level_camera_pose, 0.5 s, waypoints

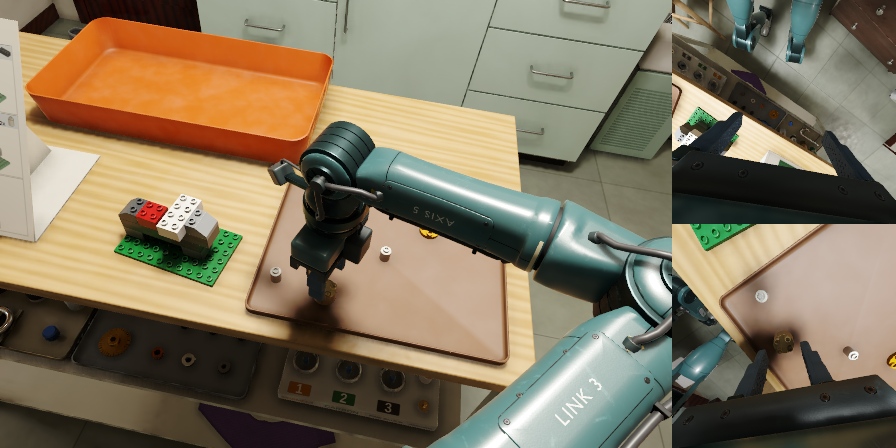R 25 533 344, 0 100 0, 48 0 87, 45. L -368 372 208, 0 100 0, -98 0 -19, 110. Base. Camera 589, 5 78 63, 100 -7 0
R506633336500600500548500587045 L408593302500600500402500481110 B500500500

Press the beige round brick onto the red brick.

R506641336500600500550500587045
